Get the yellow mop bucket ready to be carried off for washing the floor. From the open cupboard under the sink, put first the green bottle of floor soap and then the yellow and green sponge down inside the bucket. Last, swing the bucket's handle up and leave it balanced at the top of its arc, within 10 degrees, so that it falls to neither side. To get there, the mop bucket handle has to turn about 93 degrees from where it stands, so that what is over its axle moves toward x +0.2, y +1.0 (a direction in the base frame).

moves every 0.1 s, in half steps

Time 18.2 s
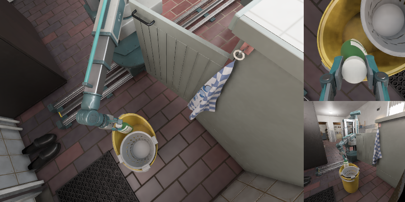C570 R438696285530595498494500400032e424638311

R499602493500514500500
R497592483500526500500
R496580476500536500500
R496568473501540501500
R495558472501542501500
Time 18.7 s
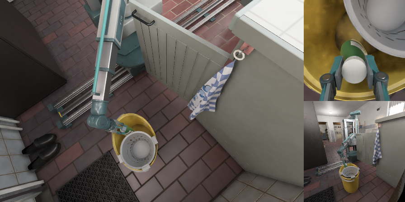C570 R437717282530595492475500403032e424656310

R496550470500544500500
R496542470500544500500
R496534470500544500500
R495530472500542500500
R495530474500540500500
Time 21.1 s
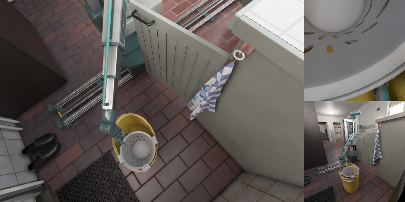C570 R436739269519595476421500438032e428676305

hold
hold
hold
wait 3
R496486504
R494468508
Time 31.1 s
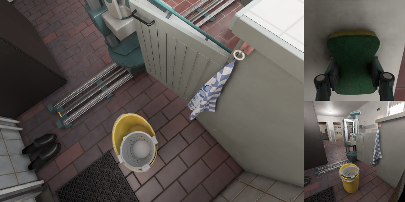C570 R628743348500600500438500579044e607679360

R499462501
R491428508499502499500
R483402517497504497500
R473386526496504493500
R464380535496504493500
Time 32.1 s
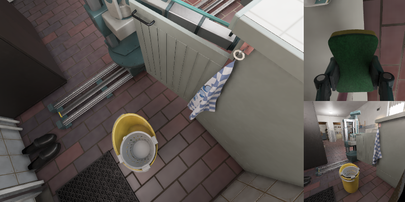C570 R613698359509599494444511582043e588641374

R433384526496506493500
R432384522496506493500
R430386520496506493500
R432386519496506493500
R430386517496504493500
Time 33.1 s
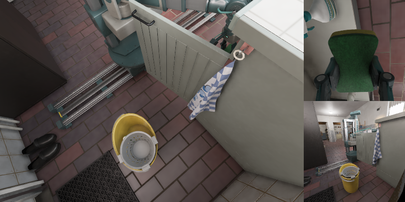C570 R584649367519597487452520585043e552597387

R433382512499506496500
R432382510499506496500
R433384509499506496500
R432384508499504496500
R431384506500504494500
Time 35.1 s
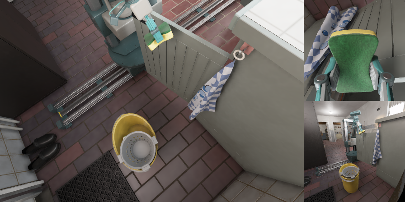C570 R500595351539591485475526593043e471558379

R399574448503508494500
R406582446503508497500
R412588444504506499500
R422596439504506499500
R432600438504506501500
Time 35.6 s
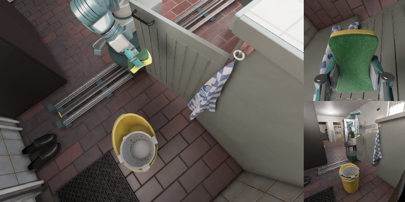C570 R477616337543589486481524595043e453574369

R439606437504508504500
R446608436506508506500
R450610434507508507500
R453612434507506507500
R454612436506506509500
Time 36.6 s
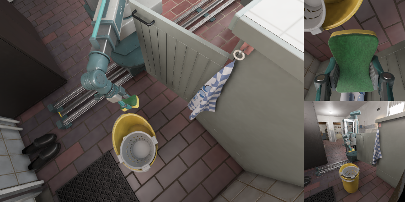C570 R456666309533594491490513599043e440611340

R461614437506506509500
R461616440506506509500
R463618441506508509500
R464618446506508509500
R470618451506506509500
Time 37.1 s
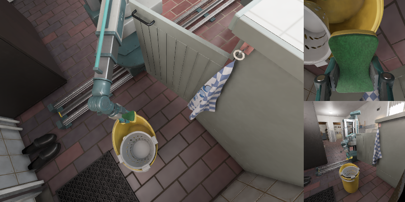C570 R448692296527596494494508600043e436632325

R474612459506506509500
R481592471504504507500
R488566481503504506500
R494536491
hold
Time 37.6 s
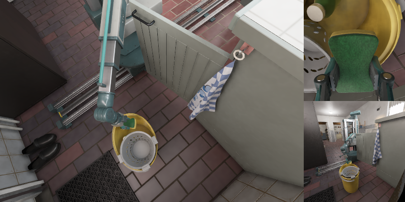C570 R445709290523597496497505600043e434647317

hold
hold
R500516500
R500536500
R501564499
R500582497
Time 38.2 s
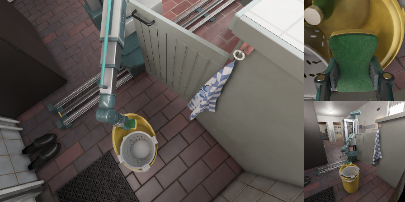C570 R445714290523597496497505600044e434652317

R501596499
R501600499499502499500
R501602499
R501602499
R501602499
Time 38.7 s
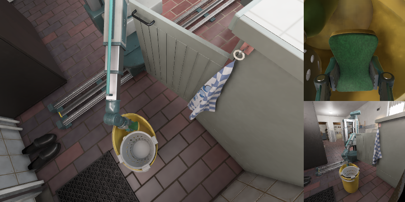C570 R445736290523597495498505600043e434672316

R501600499
R504594496
R507588493500502500500
R510578490
R511572489
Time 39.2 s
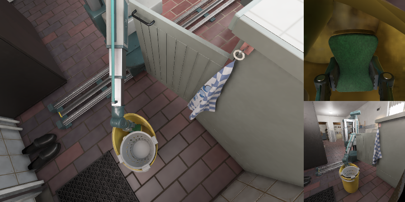C570 R447757289523597495499505600043e435690314

R513566487500502500500
R514564489
R513564490500502500500
R513562490
R511556492500502500500
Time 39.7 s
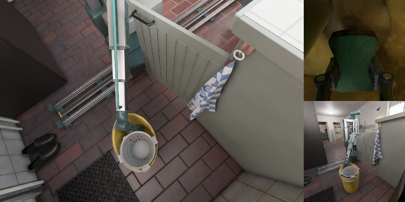C570 R449772286523597495500505600043e438703311

R510546490
R506528494
R503514497
hold
hold
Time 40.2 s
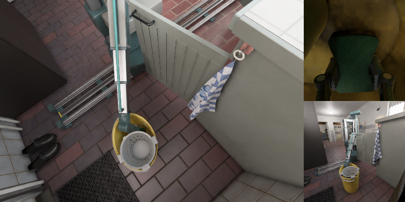C570 R451778285523597495500505600043e439709309

hold
R500500500500500500527
hold
hold
hold
hold
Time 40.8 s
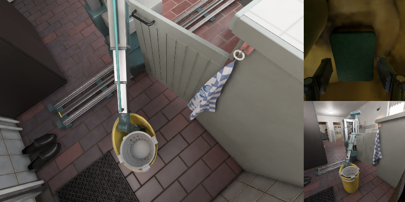C570 R451778285523597495500505600071e439709309

hold
hold
hold
R496482504500500500491
R493462507500500500481
R489440511
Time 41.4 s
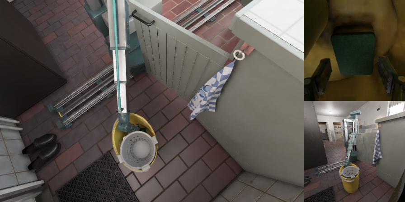C570 R450775286523597495500505600069e438707310

R486426514501498501479
R481412515
R480404517500498500500
R481396515500498500500
R486390514500498500500
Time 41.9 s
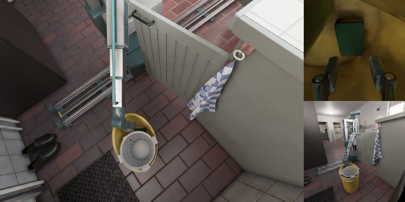C570 R447758289523597495499505600048e435689314

R493380507
R497374503
R499370501
R499374501500498500500
R490392504497488497500
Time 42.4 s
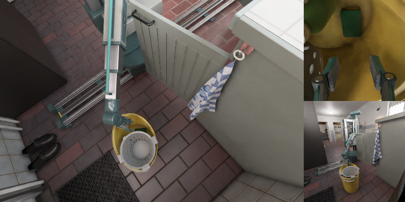C570 R445728290523597495498505600048e435664316

R482416507494478491500
R470444507492468489500
R463464505489462486500
R459478504487460487500
R456484501486460486503
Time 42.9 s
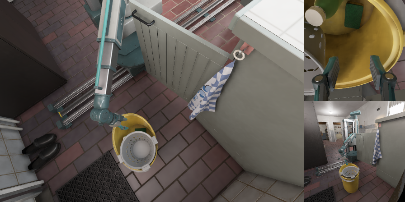C570 R440715291530595495479511597048e425654318

R453488498485460487500
R452490494485460487500
R453494492483460486500
R452496491483462486500
R453498492482462487500
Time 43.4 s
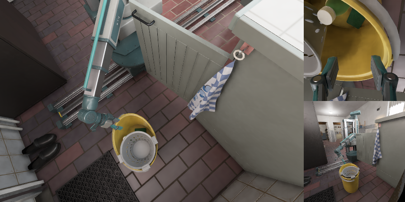C570 R428713290543590495451528582051e410655316

R455500491480462486500
R455504491479462487500
R455508488479464487503
R458510488478464486500
R459512487478464486500
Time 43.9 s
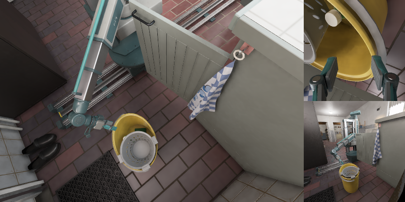C570 R419714288552585495435543562052e396659313

R463514488476466487500
R465516487475466486500
R468518490473468487500
R472518488473468487500
R479518490473470487503
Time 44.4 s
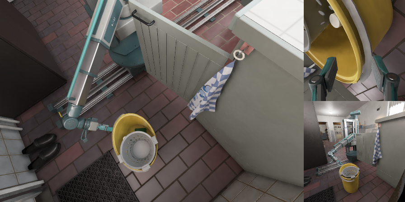C570 R411717285563577495428562531054e384666310

R486520491476472487500
R492516494479478490500
R494512497485484493500
R497506497
hold
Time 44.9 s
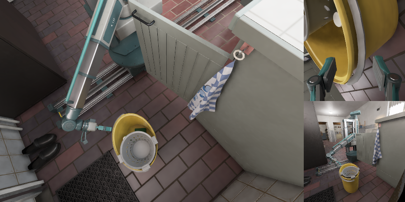C570 R409720284570572494429570510057e379672308

hold
hold
R511510500
R521522499
R531534498500498500500
R535536496
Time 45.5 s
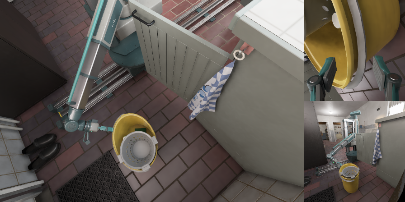C570 R412724284570571495429570509057e382675308

R535530496499500499500
R531516498496500499500
R520496500493500498500
R510480502487500498500
R503468503484500498500
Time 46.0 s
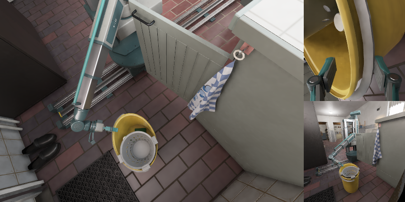C570 R417726283570571492430571506057e386677309

R501462504483498497500
R504458507482496501500
R508456509480494508494
R518456510477490519500
R527460513477486528483
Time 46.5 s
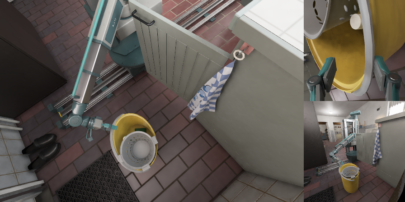C570 R419717285568572484427568493056e389668315

R531462515477486534500
R532464516478484535481
R529466519480484536500
R529466519481484538485
R534470520481484538500
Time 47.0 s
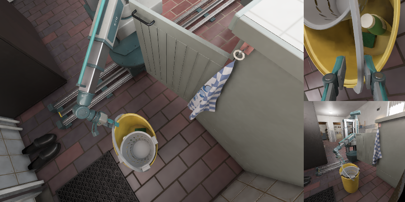C570 R425709288549584478414543474023e405654324

R538472522482482539495
R542476523484482538500
R546480525487484538500
R545488523490486535500
R539492520491488531500
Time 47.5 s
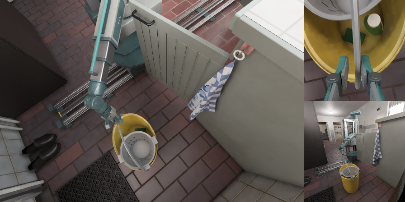C570 R435704294526593473410514459018e424646333

R531496517493490524500
R524496513495494518500
R514498509497496511500
hold
hold
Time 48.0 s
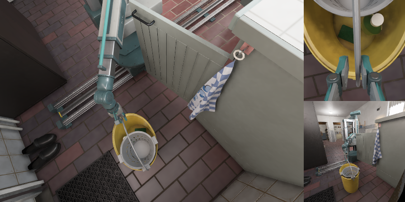C570 R439703296515594471411500454018e434644337

hold
R496496499500500500522
R492488497500500500535
R489472503
R490454513500500500540
R490438524500500500540
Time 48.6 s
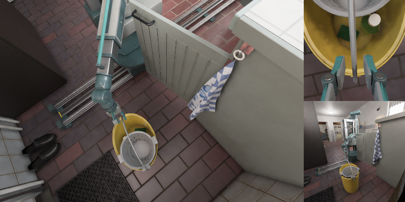C570 R438699297515594470411500454035e432640338

R492430532500500500540
R495426547500500500533
R501424564500500500530
R505426576
R507430579500500500507
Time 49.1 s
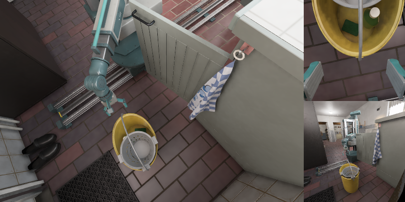C570 R437683308515594470411500454092e432626349

R509444567
R506462550
R504480527
hold
hold
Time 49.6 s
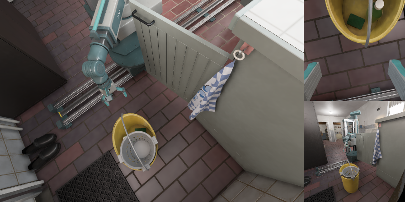C570 R438675318515594470411500454096e433620360

hold
hold
hold
hold
hold
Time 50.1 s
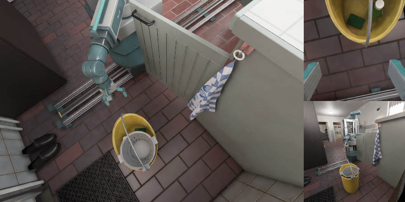C570 R438674318515594470411500454096e433620360

hold
hold
hold
hold
hold
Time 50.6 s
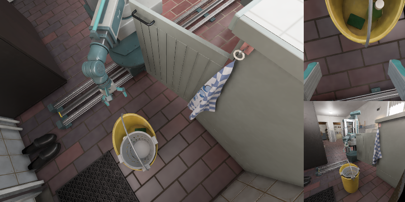C570 R438674318515594470411500454096e433620360

done
